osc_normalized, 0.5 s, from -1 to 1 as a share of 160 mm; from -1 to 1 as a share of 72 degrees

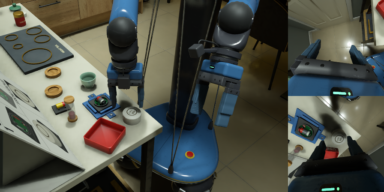R 469 35 64, 2 8 -100, -48 88 6, 70. L 503 287 174, 57 10 -82, -52 -73 -45, 94. Camera 991 401 632, -65 -39 -65, -53 85 3

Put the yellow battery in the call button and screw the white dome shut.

[0.014, -0.231, 0.011, 0.179, 0.085, -0.716, 0.50, 0.000, 0.000, 0.000, 0.000, 0.000, 0.000, -1.00]
